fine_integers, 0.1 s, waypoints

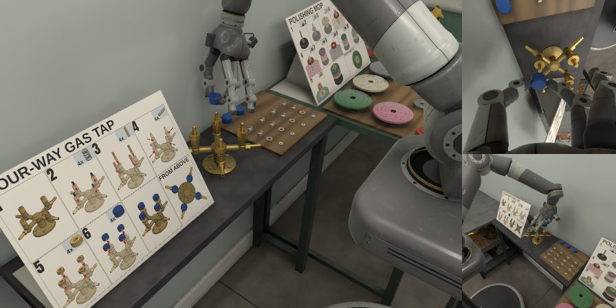R 633 -69 187, 4 30 -95, -98 21 2, 30, tips 0 -28 176, 30 101 173, 0 25 178, -30 101 173. Base. Camera 8 666 727, 49 -62 -61, -79 -62 0
63337,-6855,18716,-18153,22603,3112,2970,0,-2808,17587,3034,10116,17291,0,2493,17770,-3034,10096,17342,0,0,0

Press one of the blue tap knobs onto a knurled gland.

63234,-1746,18679,-18747,22159,3223,1457,0,-2395,17465,3034,10308,17243,0,1976,17658,-3034,10190,17297,-14,3,9
